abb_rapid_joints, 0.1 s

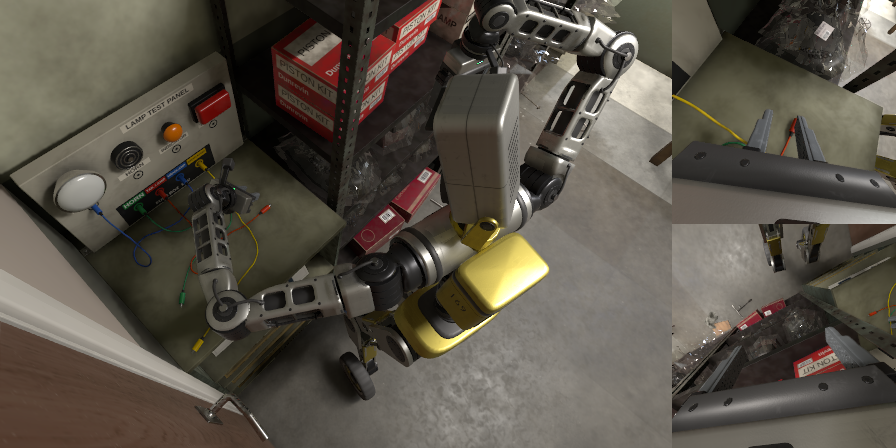R joints 156 37 -108 100 144 -103 62, 301 -145 419, 2 3 -100, 0 100 3, 110. L joints 62 71 -66 90 -66 60 -55, 495 308 91, 29 -59 -75, -89 -46 1, 32. Torso joints 419. Base. Camera -114 488 1094, 36 -30 -89, -54 -84 7
T_ROB_R: MoveAbsJ [155.7,37.1,-108.1,100.2,144.1,-103.2,61.9], vmax, fine, tool0;
T_ROB_R: g_MoveTo 110.0;
T_ROB_L: MoveAbsJ [62.0,71.3,-66.3,90.4,-65.6,60.2,-54.5], vmax, fine, tool0;
T_ROB_L: g_MoveTo 32.0;
Set_torso [418.6];
Set_base [0.0,0.0,0.0];

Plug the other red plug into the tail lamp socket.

T_ROB_L: MoveAbsJ [56.3,71.2,-64.0,86.7,-54.1,64.1,-74.6], vmax, fine, tool0;
